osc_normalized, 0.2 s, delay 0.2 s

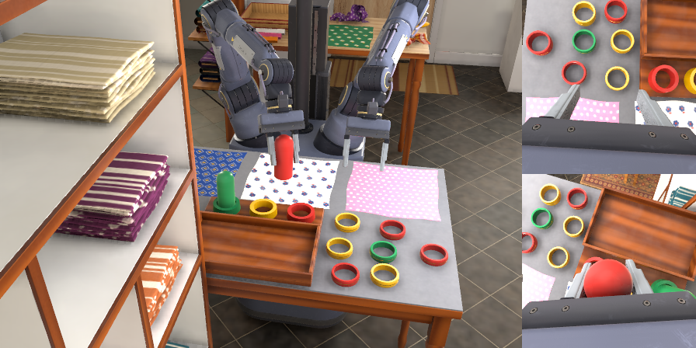R 539 36 199, 46 19 -87, 40 -92 1, 48. L 472 235 165, 50 -2 -87, -4 -100 0, 84. Base. Camera 1716 233 940, -82 -18 -55, -20 98 -2

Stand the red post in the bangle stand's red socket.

[-0.004, 0.098, -0.195, 0.000, 0.000, 0.000, 0.30, -0.002, 0.159, -0.024, -0.001, 0.000, 0.061, -0.52, 0.000, 0.000, 0.000]
